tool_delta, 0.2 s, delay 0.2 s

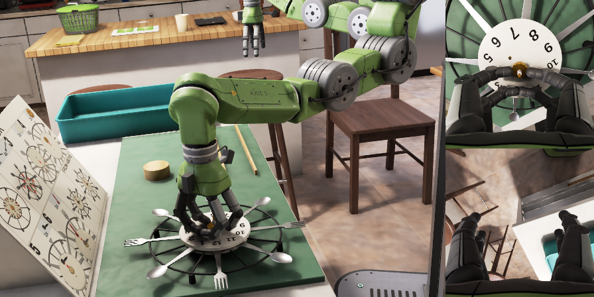R 84 377 1883, 0 100 0, -23 0 -97, 126, tips 18 -74 147, 18 74 147, -18 74 147, -18 -74 147. L -66 498 841, 0 100 0, 81 0 -58, 19, tips 18 17 130, 18 -18 131, -18 -6 130, -18 6 130. Base. Camera 1362, -3 37 93, 100 8 0

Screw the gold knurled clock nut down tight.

R500500500500500500500i500500500m500500500r500500500 L506486502500500594485t500489494i500519490m500515489r500485489 B500500500
